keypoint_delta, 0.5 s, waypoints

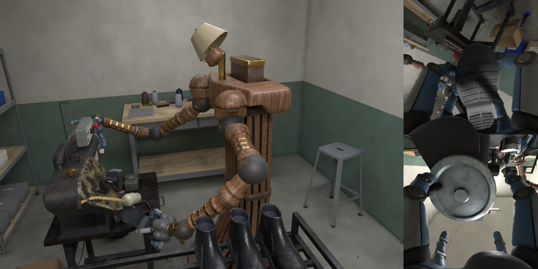R -699 637 1746, 13 0 -99, 69 -72 9, 195, tips 0 -113 177, 110 0 179, 0 110 179, -110 0 179. L -283 956 1278, -62 41 66, 7 88 -48, 97, tips 0 76 178, 38 -9 178, 1 -40 178, -76 11 179. Base. Camera 1823, -1 36 93, 100 4 0

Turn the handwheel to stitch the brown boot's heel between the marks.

R502416500499495502495504499t500504502i500500500 L490514487484478501516513503t501466495i461530476m499547472r536466492 B500500500
